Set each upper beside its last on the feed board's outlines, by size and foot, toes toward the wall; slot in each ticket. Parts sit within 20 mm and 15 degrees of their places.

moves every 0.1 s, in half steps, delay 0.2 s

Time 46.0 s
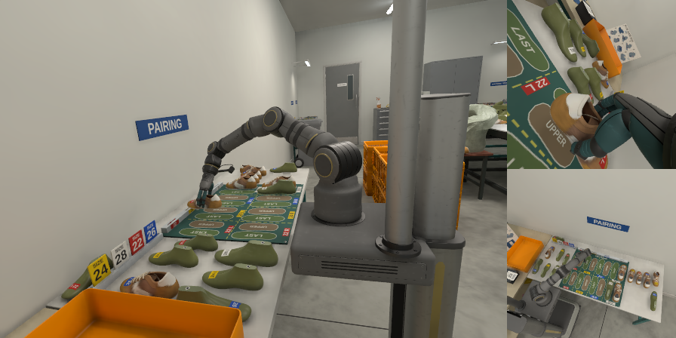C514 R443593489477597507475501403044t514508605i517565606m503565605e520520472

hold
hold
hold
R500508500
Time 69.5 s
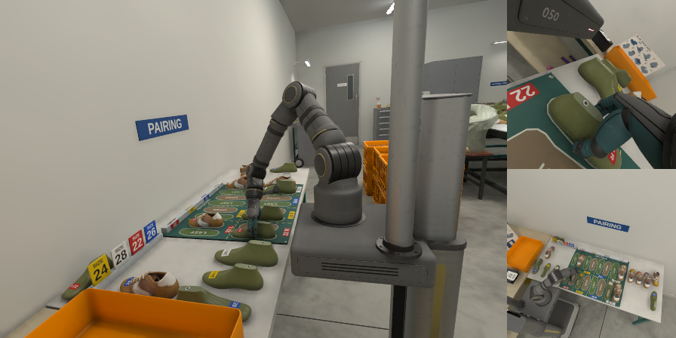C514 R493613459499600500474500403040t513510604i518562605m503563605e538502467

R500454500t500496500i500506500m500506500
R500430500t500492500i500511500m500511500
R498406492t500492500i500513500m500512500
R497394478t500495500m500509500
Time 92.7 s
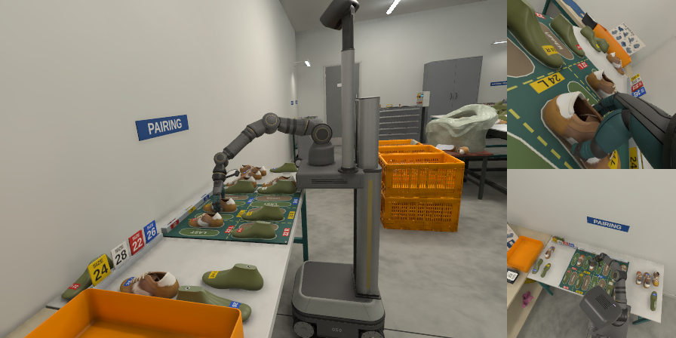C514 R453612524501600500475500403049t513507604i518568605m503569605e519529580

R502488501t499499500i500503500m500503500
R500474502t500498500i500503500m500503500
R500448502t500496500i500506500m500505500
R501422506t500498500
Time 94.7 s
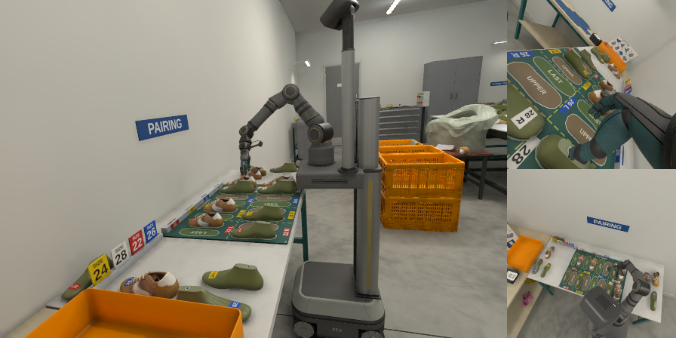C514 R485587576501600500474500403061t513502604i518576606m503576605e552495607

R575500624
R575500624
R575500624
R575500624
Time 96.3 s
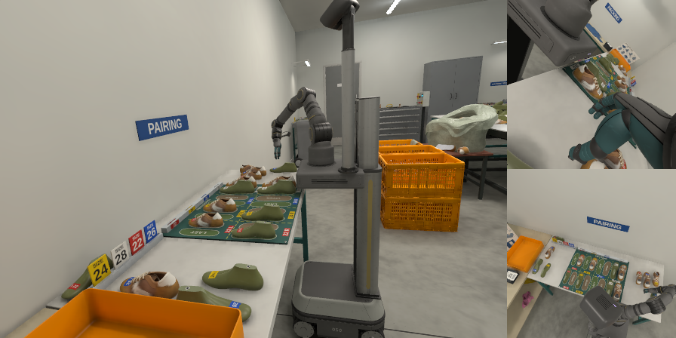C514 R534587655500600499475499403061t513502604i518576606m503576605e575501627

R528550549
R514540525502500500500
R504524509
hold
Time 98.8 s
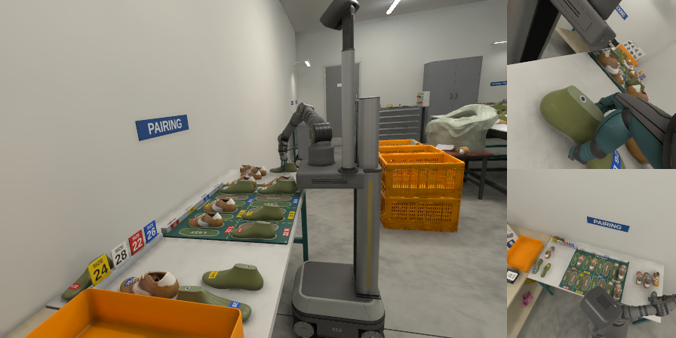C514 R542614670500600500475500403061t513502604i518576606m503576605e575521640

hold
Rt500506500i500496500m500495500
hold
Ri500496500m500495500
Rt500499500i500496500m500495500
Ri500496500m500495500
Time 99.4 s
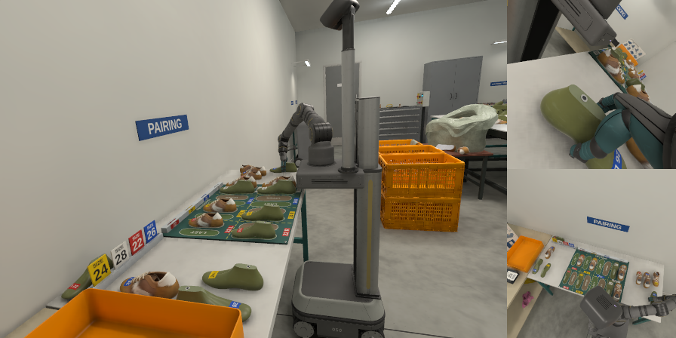C514 R543614670500600500475500403055t513506604i518573606m503573605e575521640

Ri500495500m500495500
Ri500495500m500498500
Ri500495500m500501500
Ri500495500m500501500
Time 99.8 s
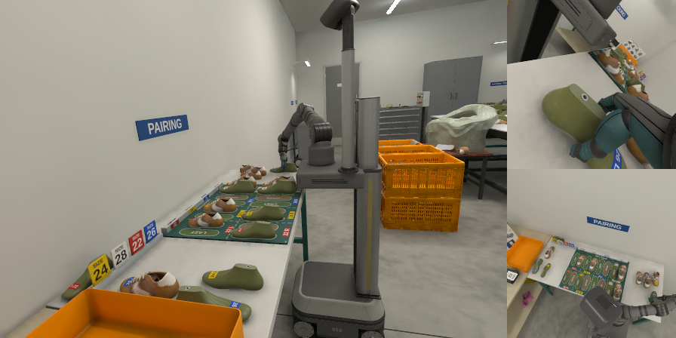C514 R543614670500600500475500403050t513505604i518568606m503567605e575521640

Rt500505500i500497499m500498499
Rt500516500i500492499m500494499
Rt501525497i500487497m500491498
R498494499t501526496i499484496m500492498
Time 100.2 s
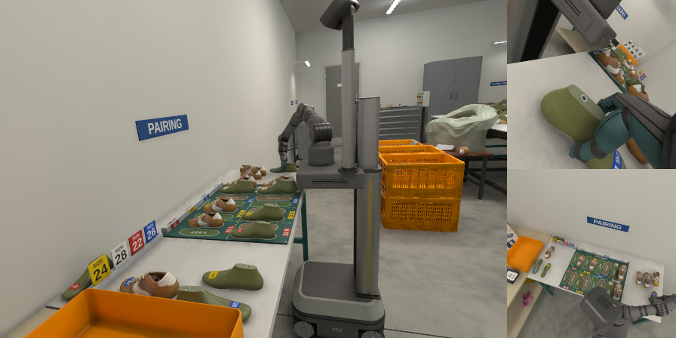C514 R543614670500600500475500403048t513505604i518564605m503566605e575521640

R498484499t502526496i499483496m500491498
R498460499m500490498
R500432498
R493410489i500483496m501491498
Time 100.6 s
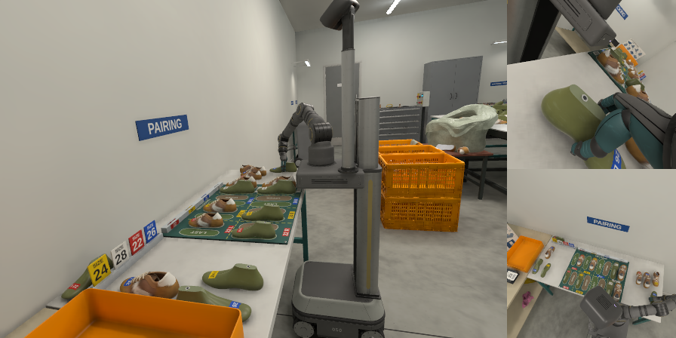C514 R542613670500600500475500403045t513508605i517564605m503565605e575520640

R483394473
R467398448
R450414422
R435440401
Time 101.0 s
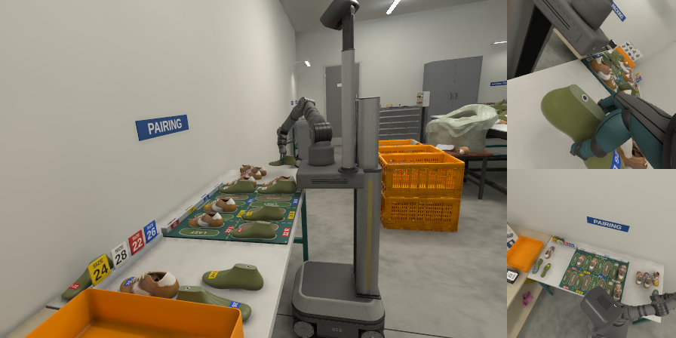C514 R541599668500600500475500403044t513507605i518564605m504565605e576513636

R425464387
R422482381
R421492379
R423496379
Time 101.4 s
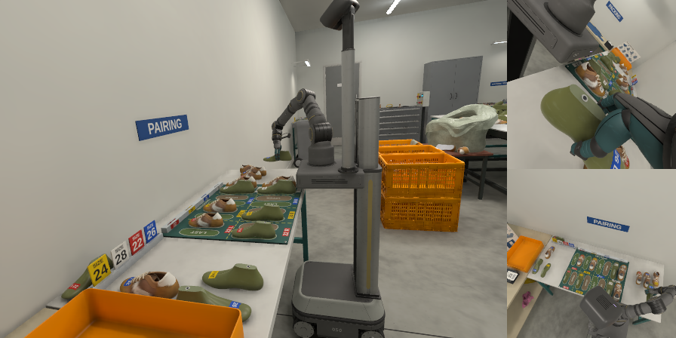C514 R531590652500600500475500403044t513507605i518564605m504565605e574501627

R421496379
R421498379
R421498379
R423498379
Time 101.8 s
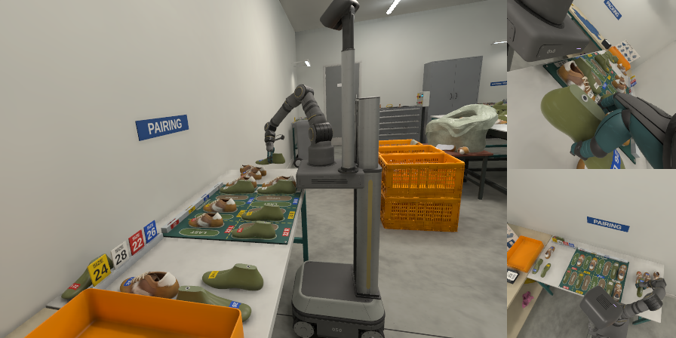C514 R518589633500600500475500403044t513507605i518564605m504565605e570496620

R423498379
R423498379500502502500
R421498377
R421496377
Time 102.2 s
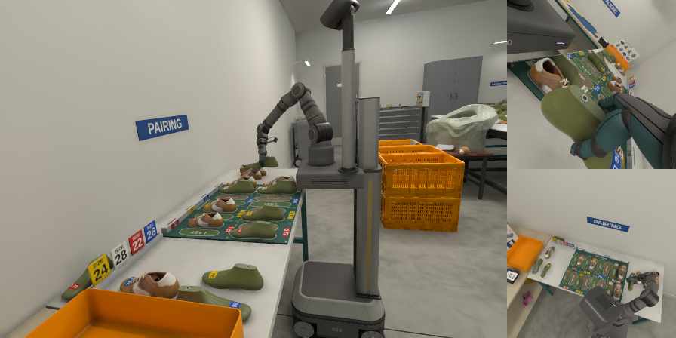C514 R506589614500600500475500403044t513507605i518564605m504565605e565494615

R421498379
R421498379
R422498381
R421496379
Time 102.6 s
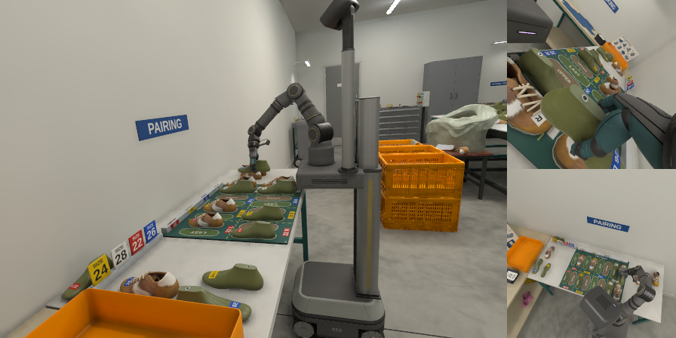C514 R493589594500600500474500403044t513507605i518564605m504565605e559494612

R421496379
R421496379
R421498379
R422500381
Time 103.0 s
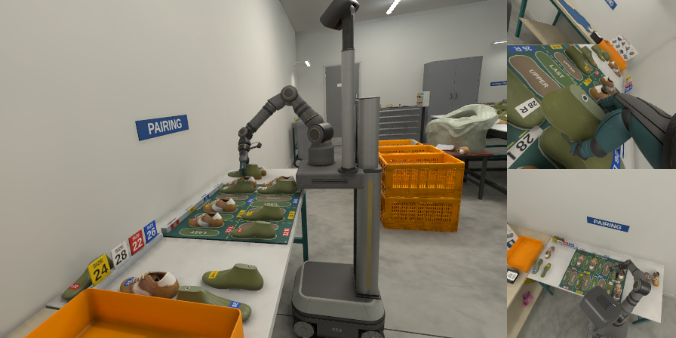C514 R480589575500600500474500403044t513507605i518564605m504565605e549497608

R422502381
R428506390
R437510402
R451514426
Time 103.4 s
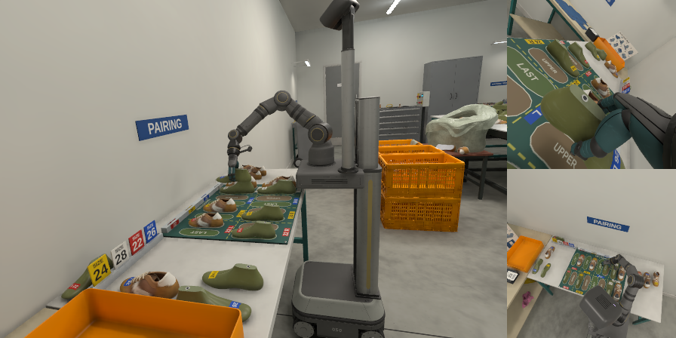C514 R467590556500600500474500403044t513507605i518564605m504565605e538503601

R465516451
R481514474
R491508490
hold
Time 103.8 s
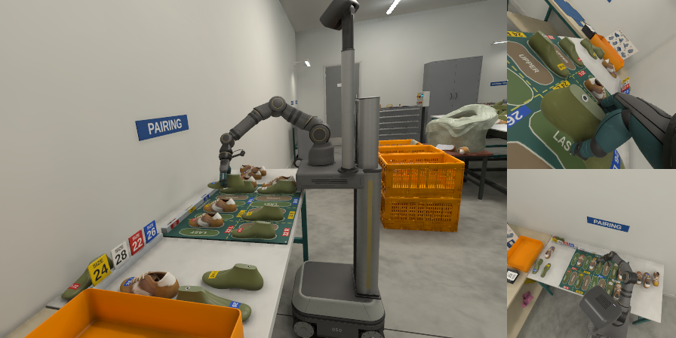C514 R460592543500600500474500403044t513507605i518564605m504565605e530509593

hold
R500498502
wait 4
R503496503
hold
hold
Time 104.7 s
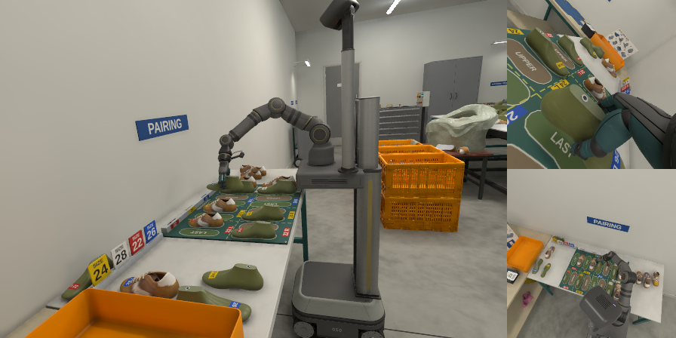C514 R459593543500600500474500403044t513507605i518564605m504565605e528511593

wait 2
R500506502
R499520502
R498542500
R498560500499498502500
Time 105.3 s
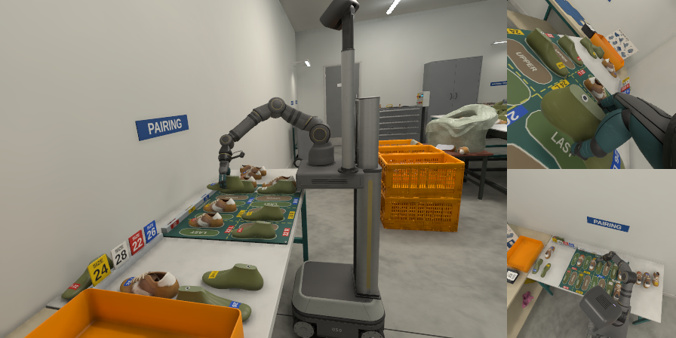C514 R459594543500600500474500403044t513507605i518564605m504565605e529511593

R500570500
R500570502
R500560502
R500548502
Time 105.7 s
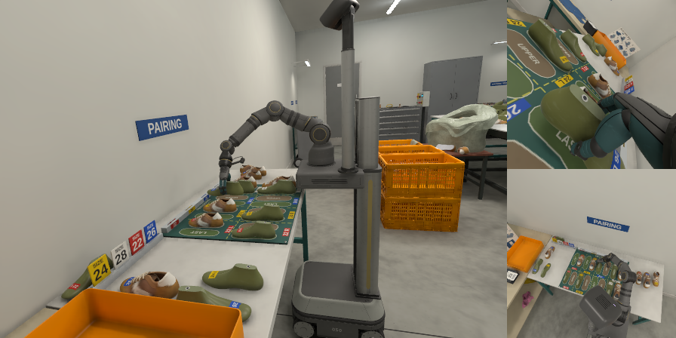C514 R459602543499600500475499403044t513507605i518564605m504565605e526515594

R500534502
R500522502
hold
hold
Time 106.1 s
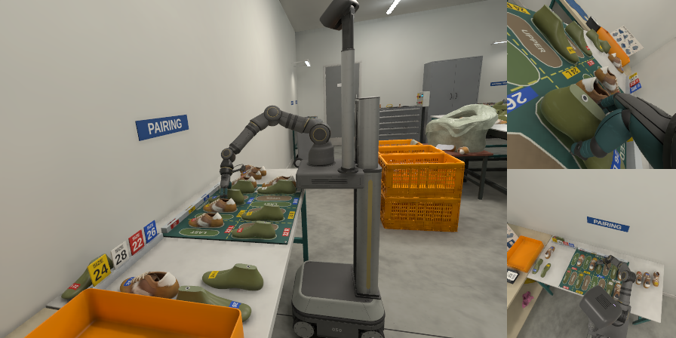C514 R459611543499600500475499403044t513507605i518564605m504565605e523521594

hold
Rt501520498i499488498m500493499
Rt500507500i500496500m500498500
Rt500499500i500501500m500501500
R500498500t500499500i500501500
R500490500t500498500i500502500m500502500
R500478500t500498500i500502500m500502500
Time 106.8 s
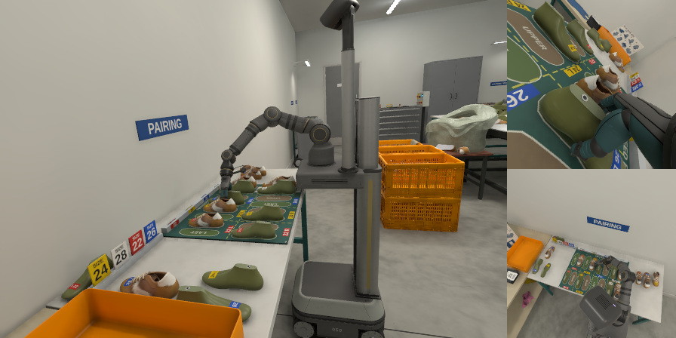C514 R459612543499600500475499403048t513505605i518565606m504566605e523522594

R500452502t500495500i500507500m500507500
R501426504t500492500i500512500m500511500
R506404517t500495500
R510396533t499500500
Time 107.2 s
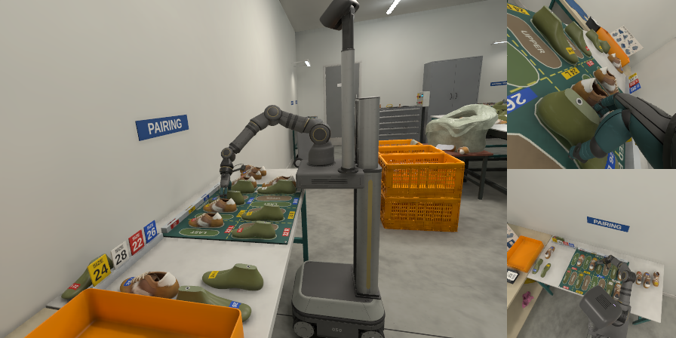C514 R459608543499600500475499403056t513502605i518570606m504571605e524520594

R518404564
R524422591500500498500e549444533
R530448616
R535468627
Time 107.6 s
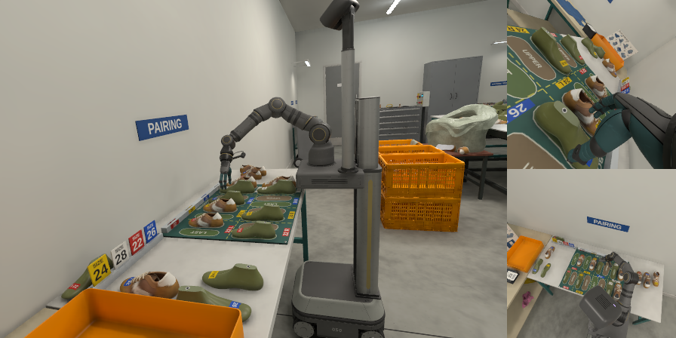C514 R460593549498600500475499403066t513500605i518578606m504578605e530511596

R537484633
R538492637
R538498637
R538500637
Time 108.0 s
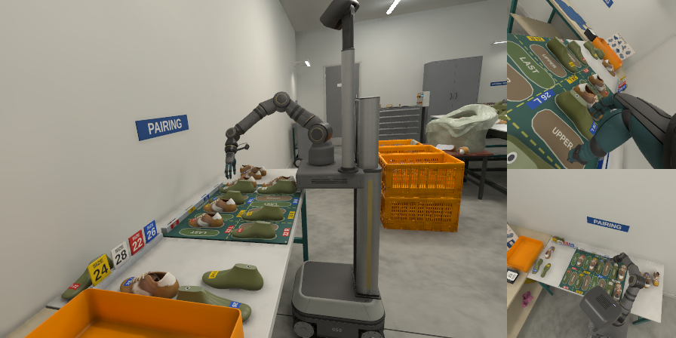C514 R466587569499600499475499403066t512500605i518578606m504578605e537504603

R537500635
R537500635
R537500635501498498500
R538500637
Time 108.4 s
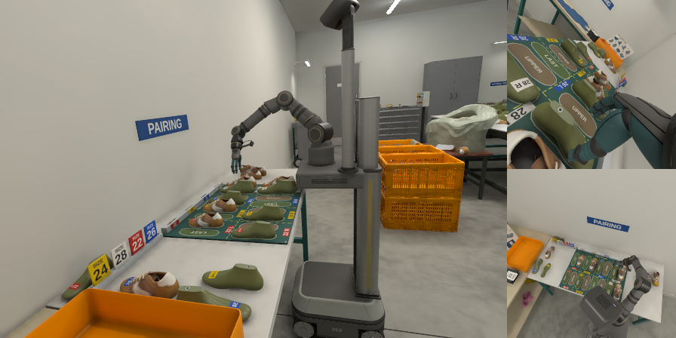C514 R472587590499600499475499403066t512500605i518578606m504578605e544503611

R538500637
R537500635
R537506635
R537512633
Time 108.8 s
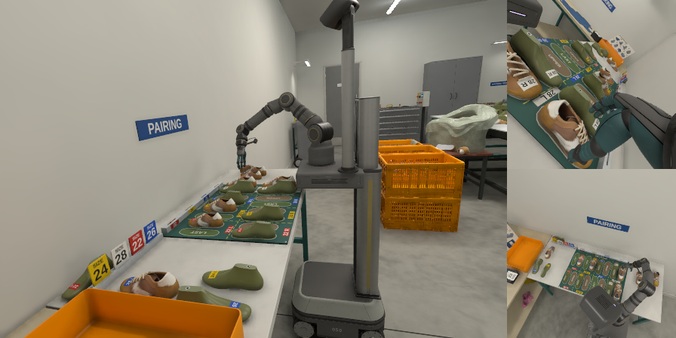C514 R478587612499600500476500403066t512500605i518578606m504578605e548505618

R536526629
R533542620500500498500
R527558594
R519566568
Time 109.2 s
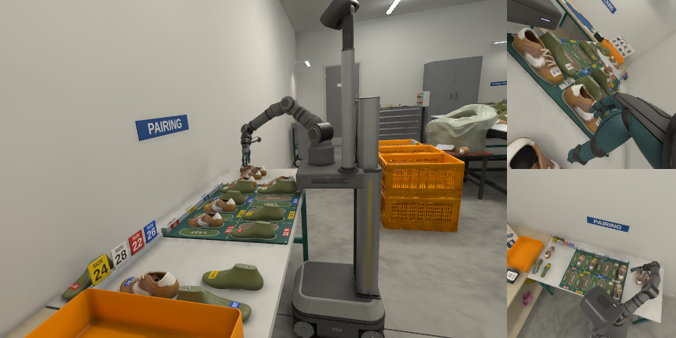C514 R483590633500600500476499403066t512500605i518578606m504578605e550510625

R511558536
R504546517
R501526506
hold
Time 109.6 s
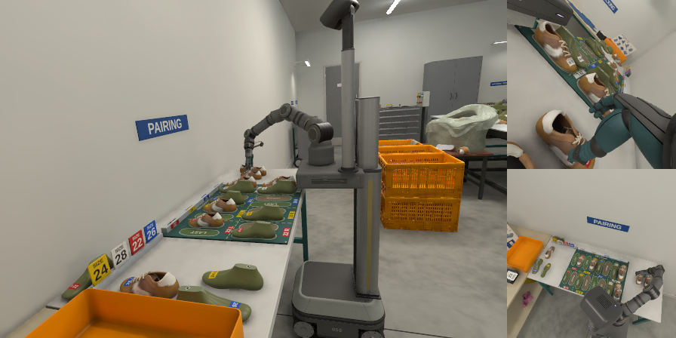C514 R487599644500600499476499403066t512500605i518578606m504578605e549520630

R500504500
hold
hold
hold
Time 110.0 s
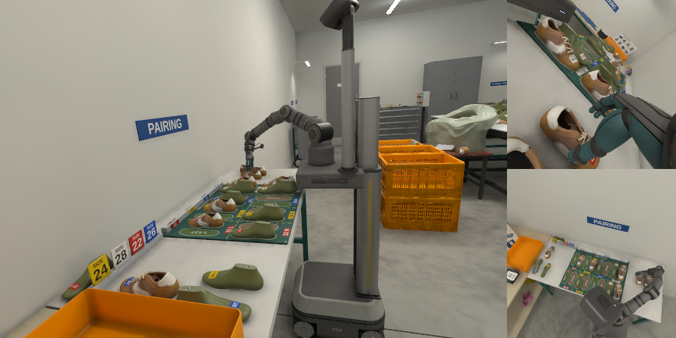C514 R487602644500600499476500403066t512500605i518578606m504578605e548522631

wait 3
R498498499
hold
hold
R500500500
hold
hold
R500508500
R500518500
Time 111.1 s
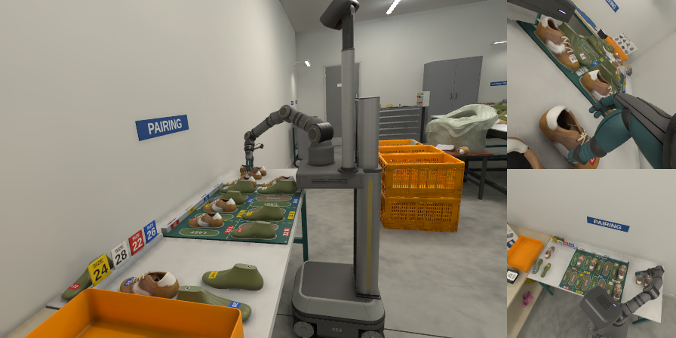C514 R487602644500600499476500403066t512500605i518578606m504578605e548522631

R500536500502500501500
R500548500
R500552500
R500548500
